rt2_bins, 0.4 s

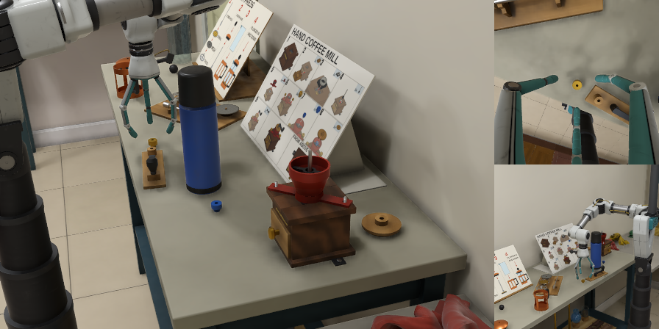R 381 143 54, 1 0 -100, -27 -96 0, 87, tips 0 -50 200, 43 25 199, -43 26 199. Base. Camera -61 -1370 733, 38 80 -46, 89 -45 -4

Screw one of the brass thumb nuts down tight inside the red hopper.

0 127 127 127 128 128 128 127 128 128 128 128 128 128 128 128 128 128 128 128
